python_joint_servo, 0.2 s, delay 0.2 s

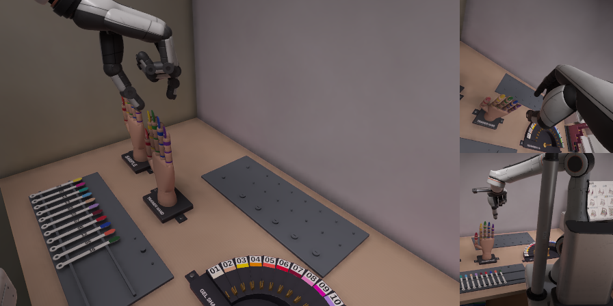R joints -55 -3 118 -67 56 61, 462 353 324, 15 -10 -98, 98 14 14, 27, tips 22 33 176, 22 100 178, 9 62 106, -14 58 94, -30 55 84. Torso joints 519. Base. Camera 372 -213 548, 34 77 -54, 92 -40 2
arm.servo_j([-0.965, -0.046, 2.058, -1.166, 0.976, 1.068])
arm.gripper.move(0.027)
arm.move_thumb(0.022, 0.033, 0.176)
arm.move_index(0.022, 0.100, 0.178)
arm.move_middle(0.009, 0.062, 0.106)
arm.move_ring(-0.014, 0.058, 0.094)
arm.move_little(-0.030, 0.055, 0.084)
torso.move(0.519)
base.move(0.000, 0.000, 0.000)

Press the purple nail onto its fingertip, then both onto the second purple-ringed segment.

arm.servo_j([-1.017, -0.221, 2.170, -1.155, 1.072, 1.010])
arm.gripper.move(0.045)
arm.move_thumb(0.022, 0.021, 0.176)
arm.move_index(0.022, 0.112, 0.178)
arm.move_ring(-0.014, 0.058, 0.093)
